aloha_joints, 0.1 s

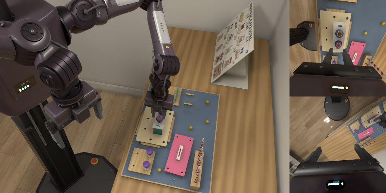R joints 162 10 -127 113 -40 57 -164, 376 -15 520, 0 0 -100, 0 100 0, 110. L joints 37 83 -68 118 -65 -19 60, 315 358 153, 0 0 -100, 86 51 0, 32. Torso joints 894. Base. Camera 782 -181 1114, -46 45 -76, 72 70 -2
[0.645, 1.453, -1.183, 2.058, -1.127, -0.326, 1.039, 0.29, 2.824, 0.177, -2.220, 1.978, -0.694, 0.990, -2.867, 1.00, 0.894, 0.000, 0.000, 0.000]

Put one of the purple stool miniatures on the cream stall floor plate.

[0.727, 1.338, -1.236, 2.036, -1.192, -0.372, 1.123, 0.34, 2.822, 0.177, -2.221, 1.978, -0.693, 0.988, -2.868, 1.00, 0.895, 0.000, 0.000, 0.000]
